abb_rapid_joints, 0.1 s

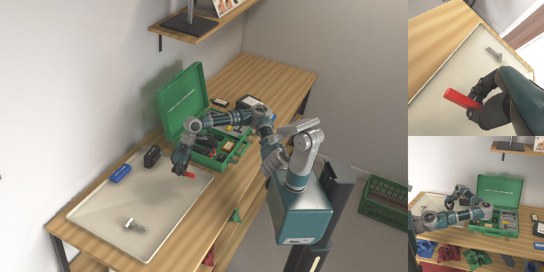R joints 118 94 -118 109 112 -66 -49, 409 -355 112, -2 -5 -100, 51 86 -5, 11, tips 14 32 124, 23 57 126, 6 59 125, -10 42 56, -22 42 51. Torso joints 624. Base. Camera 489 841 1284, -10 -77 -62, -99 8 7
MoveAbsJ [117.7,94.2,-117.8,109.4,112.4,-66.2,-49.0], vmax, fine, tool0;
g_MoveTo 10.5;
Set_thumb [14.1,32.5,124.3];
Set_index [23.3,57.2,125.8];
Set_middle [6.0,58.7,124.9];
Set_ring [-10.4,42.4,55.9];
Set_little [-22.2,42.2,50.8];
Set_torso [623.6];
Set_base [0.0,0.0,0.0];

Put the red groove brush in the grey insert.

MoveAbsJ [121.6,103.7,-114.6,107.9,106.6,-73.1,-42.7], vmax, fine, tool0;
g_MoveTo 0.0;
Set_thumb [16.8,54.1,116.5];
Set_index [21.4,45.7,121.5];
Set_middle [5.4,50.3,121.1];
Set_ring [-10.6,42.6,55.8];
Set_little [-21.8,42.2,50.7];
Set_base [0.0,-0.1,0.0];
